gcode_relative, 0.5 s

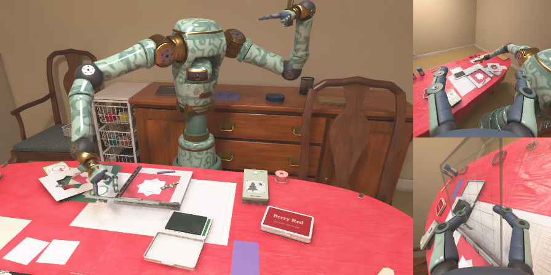R 367 -506 93, 91 11 -41, -18 -78 -60, 27, tips 0 -19 97, 0 19 97. L 303 115 497, 1 -99 -15, -100 -2 6, 83, tips 0 50 96, 0 -49 97. Camera 1035 -657 547, -75 52 -42, 57 82 -1

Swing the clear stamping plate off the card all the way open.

T1 G91 G1 X16.1 Y-14.3 Z-45.2 A14.6 B10.4 C-16.0 S12.9
T1 M100 (index) 0.0 -2.6 -0.2
